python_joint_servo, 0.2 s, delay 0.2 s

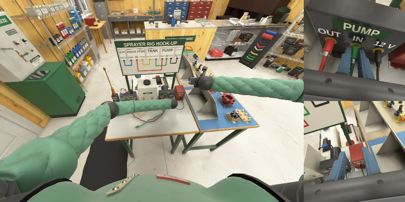R joints 87 66 -106 123 14 -55 -91, 791 -338 352, 87 0 -50, 0 -100 0, 34. L joints 56 6 -93 74 1 -72 -85, 862 -182 55, 82 6 -57, 7 -100 -1, 15. Torso joints 928. Base. Head -1 48. Camera 142 -8 835, 66 -1 -75, -2 -100 0
right.servo_j([1.514, 1.156, -1.859, 2.144, 0.237, -0.962, -1.597])
right.gripper.move(0.034)
left.servo_j([0.980, 0.101, -1.627, 1.299, 0.012, -1.255, -1.481])
left.gripper.move(0.015)
torso.move(0.928)
base.move(0.000, 0.000, 0.000)
head.move(-0.023, 0.837)

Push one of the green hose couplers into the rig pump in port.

right.servo_j([1.514, 1.154, -1.859, 2.140, 0.238, -0.960, -1.597])
left.servo_j([0.984, 0.094, -1.625, 1.270, 0.007, -1.228, -1.481])
left.gripper.move(0.000)
